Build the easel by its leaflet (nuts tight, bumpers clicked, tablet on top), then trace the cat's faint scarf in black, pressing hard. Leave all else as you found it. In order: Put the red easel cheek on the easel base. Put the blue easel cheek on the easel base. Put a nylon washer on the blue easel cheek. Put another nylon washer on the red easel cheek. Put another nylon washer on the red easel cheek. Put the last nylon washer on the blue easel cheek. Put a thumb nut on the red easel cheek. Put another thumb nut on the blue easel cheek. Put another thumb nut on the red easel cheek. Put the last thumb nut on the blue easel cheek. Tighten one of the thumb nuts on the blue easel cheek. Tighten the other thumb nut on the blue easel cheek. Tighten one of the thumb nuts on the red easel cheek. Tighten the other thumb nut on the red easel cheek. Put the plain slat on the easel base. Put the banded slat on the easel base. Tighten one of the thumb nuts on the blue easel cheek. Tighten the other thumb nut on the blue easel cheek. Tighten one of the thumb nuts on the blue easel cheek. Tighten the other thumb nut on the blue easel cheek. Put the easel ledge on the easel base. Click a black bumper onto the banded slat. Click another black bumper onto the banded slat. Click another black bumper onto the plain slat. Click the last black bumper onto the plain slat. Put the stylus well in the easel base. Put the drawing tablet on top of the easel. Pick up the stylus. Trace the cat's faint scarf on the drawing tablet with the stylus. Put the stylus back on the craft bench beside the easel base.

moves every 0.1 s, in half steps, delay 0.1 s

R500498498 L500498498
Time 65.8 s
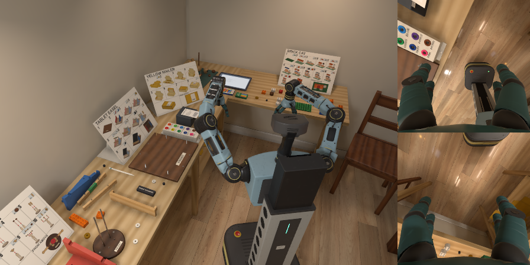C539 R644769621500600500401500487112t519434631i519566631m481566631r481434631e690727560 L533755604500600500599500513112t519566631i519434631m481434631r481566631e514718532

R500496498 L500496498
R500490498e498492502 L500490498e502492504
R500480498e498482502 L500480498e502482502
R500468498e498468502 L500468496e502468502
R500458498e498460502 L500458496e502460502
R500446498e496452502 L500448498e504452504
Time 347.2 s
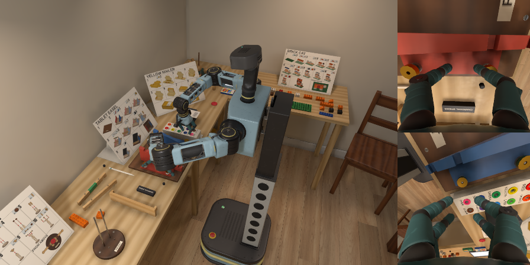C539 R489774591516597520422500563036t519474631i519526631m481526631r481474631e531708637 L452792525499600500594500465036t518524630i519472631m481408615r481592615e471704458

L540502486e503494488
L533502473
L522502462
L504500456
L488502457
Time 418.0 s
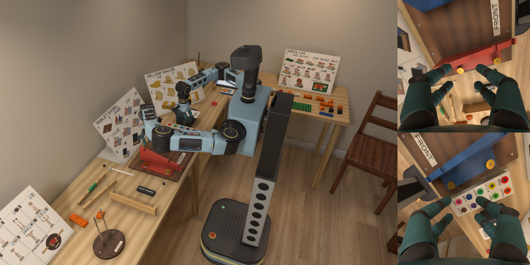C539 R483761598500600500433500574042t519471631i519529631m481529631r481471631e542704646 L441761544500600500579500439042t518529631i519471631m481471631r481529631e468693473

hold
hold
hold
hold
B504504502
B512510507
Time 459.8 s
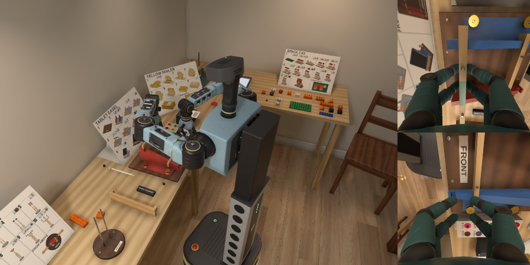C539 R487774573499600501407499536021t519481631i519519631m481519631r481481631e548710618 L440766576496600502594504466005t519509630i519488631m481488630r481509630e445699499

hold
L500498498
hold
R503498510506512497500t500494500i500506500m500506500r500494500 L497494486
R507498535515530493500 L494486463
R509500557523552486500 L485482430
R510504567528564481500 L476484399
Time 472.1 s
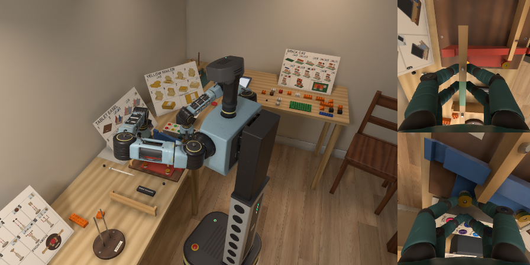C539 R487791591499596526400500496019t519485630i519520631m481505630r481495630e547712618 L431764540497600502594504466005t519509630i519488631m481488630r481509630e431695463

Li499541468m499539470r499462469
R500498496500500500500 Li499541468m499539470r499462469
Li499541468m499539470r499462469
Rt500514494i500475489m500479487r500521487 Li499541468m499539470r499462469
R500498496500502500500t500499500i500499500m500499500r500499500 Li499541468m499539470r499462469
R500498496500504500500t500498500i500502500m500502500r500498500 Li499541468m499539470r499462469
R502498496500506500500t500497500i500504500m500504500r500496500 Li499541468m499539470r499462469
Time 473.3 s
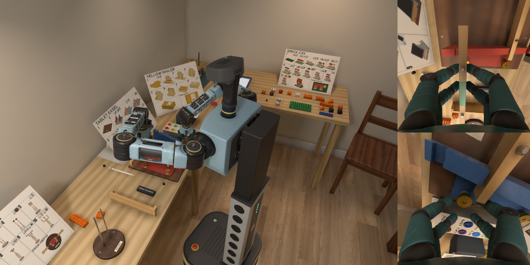C539 R487791591500597526400500500038t519474631i519528631m481522631r481478631e547712618 L431764540497600502594504466005t519509630i519488631m481488630r481509630e431695463

R506500497500538500500 Li499541468m499539470r499462469
R508500497500556500500r500499500e486506495 Li499541468m499539470r499462469
R510498497500568500500 Li499541468m499539470r499462469
R510498497500570500500 Li499541468m499539470r499462469
R511498495500572500500 Li499541468m499539470r499462469
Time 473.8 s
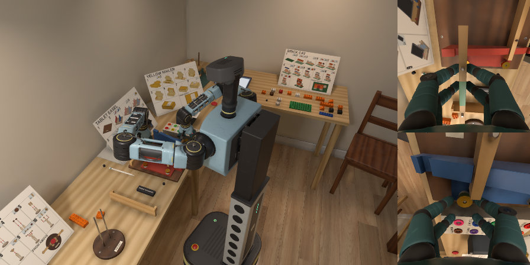C539 R489791591510597524407500537033t519475631i519525631m481524631r481476631e545714617 L431764540497600502594504466005t519509630i519488631m481488630r481509630e431695463

R509500495500572500500 Li499541468m499539470r499462469
R509500493502570500500 Li499541468m499539470r499462469
R507500495502558500500 Li499541468m499539470r499462469
Li499541468m499539470r499462469
R502498498500516500500 Li499541468m499539470r499462469
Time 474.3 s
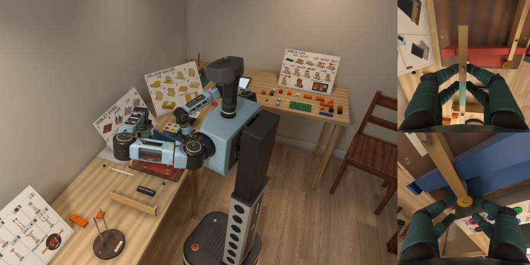C539 R490791590519596518433500574033t519475631i519525631m481524631r481476631e544717616 L431764540497600502594504466005t519509630i519488631m481488630r481509630e431695463

R502498498 Li499541468m499539470r499462469
Li499541468m499539470r499462469
Li499541468m499539470r499462469
Rt500506500i500495500m500496500r500504500 Li499541468m499539470r499462469
R502500498500498500500 Li499541468m499539470r499462469
Rt500506500i500495500m500495500r500504500 Li499541468m499539470r499462469
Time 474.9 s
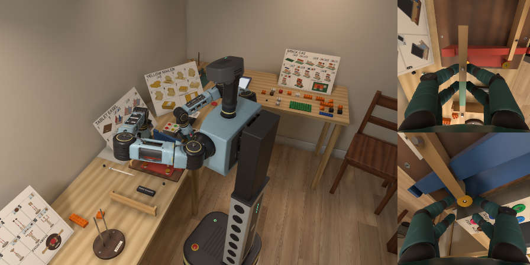C539 R490791589520597517435500576031t519477631i519524631m481524631r481476631e544717616 L431764540497600502594504466005t519509630i519488631m481488630r481509630e431695463

R502500498500496500500t500506500i500501500m500496500r500504500 Li499541468m499539470r499462469
Rt500503500i500501500m500496500r500504500 Li499541468m499539470r499462469
R500498500500496500500t500500499m500496500r500504500 Li499541468m499539470r499462469
R500498500m500496500r500504500 Li499541468m499539470r499462469
R500500500500496500500m500496500r500504500 Li499541468m499539470r499462469
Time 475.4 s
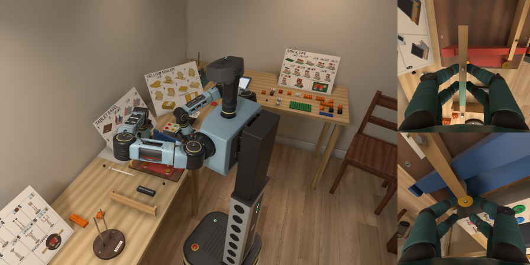C539 R491791589519597517433500574026t519482631i519524631m481517631r481483631e544717616 L431763540497600502594504466005t519509630i519488631m481488630r481509630e431695463

Rm500496500r500504500 Li499541468m499539470r499462469
Rm500496500r500504500 Li499541468m499539470r499462469
R502498498500498500500t500499500m500496500r500504500 Li499541468m499539470r499462469
R502498500500496500500m500496500r500504500 Li499541468m499539470r499462469
R500498500500494500500m500496500r500504500 Li499541468m499539470r499462469
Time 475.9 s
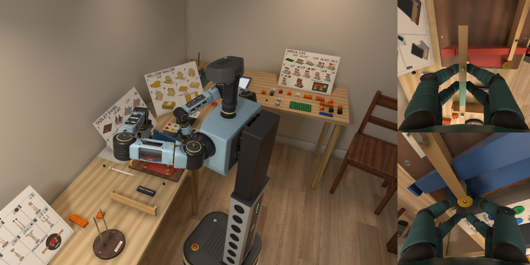C539 R490791589519597518432500573026t519481631i519524631m481512631r481488631e544717616 L431764540497600502594504466005t519509630i519488631m481488630r481509630e431695463

R500498500500482500500m500501500r500504500e498490502 Li499541468m499539470r499462469
R498498500500468502500r500504500 Li499541468m499539470r499462469
R498500502500456502500t500505499i500491498m500492497r500507497 Li499541468m499539470r499462469
R498500502500452500500t500517493i500473489m500475486r500522486 Li499541468m499539470r499462469
R498500502500452500500t500526486i500460477m500463473r500534473 Li499541468m499539470r499462469
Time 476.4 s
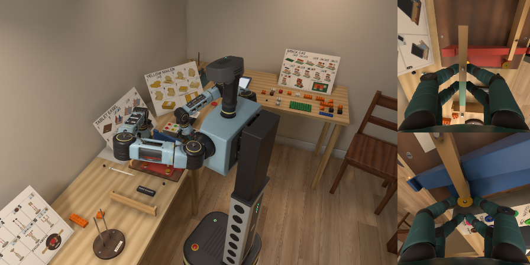C539 R490791590516597520421500561025t519481631i519523631m481509630r481494630e544715616 L431764540497600502594504466005t519509630i519488631m481488630r481509630e431695463

R496498502500452500500t500527485i500457473m500462469r500535470 Li499541468m499539470r499462469
R496498502500452500500i500457472r500535470 Li499541468m499539470r499462469
R496498500500452500500 Li499541468m499539470r499462469
R494498499500452500500 Li499541468m499539470r499462469
R494498497500452500500e504486504 Li499541468m498539470r499462469
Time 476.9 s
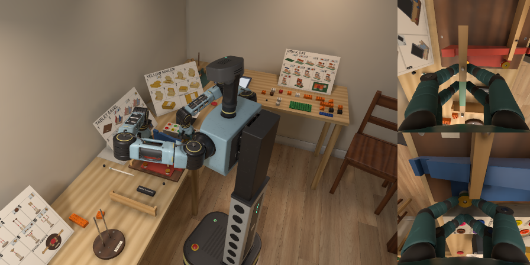C539 R489791591507597525404500527019t519485629i519520631m481505629r481496629e546714617 L431764540497600502594504466005t519509630i519488631m481488630r481509630e431695463

R494498497500452500500 Li499541468m498539470r499462469
R496498498500454500500 Li499541468m498539470r499462469
R496498496500468500500 Li499541468m498539470r499462469
R498498496500482500500 Li499541468m498539470r499462469
R500498496 Li499541468m498539470r498462469
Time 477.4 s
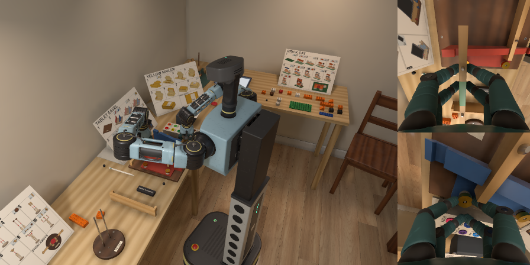C539 R487791591499596526400500496019t519485629i519520631m481505629r481496629e547712618 L431764540497600502594504466005t519509630i519488631m481488630r481509630e431694463

Li498541468m498539470r498462469
Li498541468m498539470r498462469
Li498541468m498539470r498462469
Rt500513494i500476489m500479487r500520487 Li498541468m498539470r498462469
R500498496500504500500t500501500i500501500m500499500r500499500 Li498541468m498539470r498462469
R500498496500506500500t500498500i500502500m500502500r500498500 Li498541468m498539470r498462469
R502498496500508500500t500496500i500504500m500504500r500497500 Li498541468m498539470r498462469
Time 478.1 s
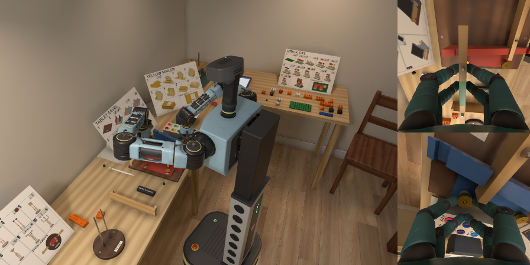C539 R487791591498596526400500495022t519483630i519522631m481506630r481494630e547712618 L431764540497600502594504466005t519509630i519488631m481488630r481509630e431694463

Rt500492500i500507500m500514500r500487500 Li498541468m498539470r498462469
R502500498500506498500t499490501i500507500m500515501r500484501 Li498541468m498539470r498462469
R502500500500506500500t499495501i500502500m500513501r500486501 Li498541468m498539470r498462469
R502500500500508500500t499500501i500497500 Lt500473483i498541468m498539470r498462469
R504498498500518500500t500502501r500496501 Li498541468m498539470r498462469
